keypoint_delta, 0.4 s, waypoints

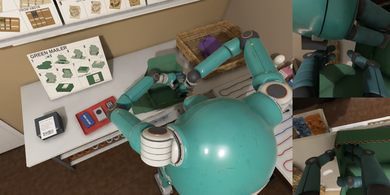R 251 901 639, -5 98 21, -95 2 -30, 11, tips 0 -14 143, 12 14 147, -12 14 144. L 245 831 689, 84 48 27, -45 88 -15, 28, tips 0 23 145, 12 -22 146, -12 -22 146. Base. Camera 936, 1 83 56, 100 -2 0

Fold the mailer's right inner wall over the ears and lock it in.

R499501500490501496510500502t500519491i500479491m500487494 L500510499497503501501496503t500501500i500500500m500500500 B500500500
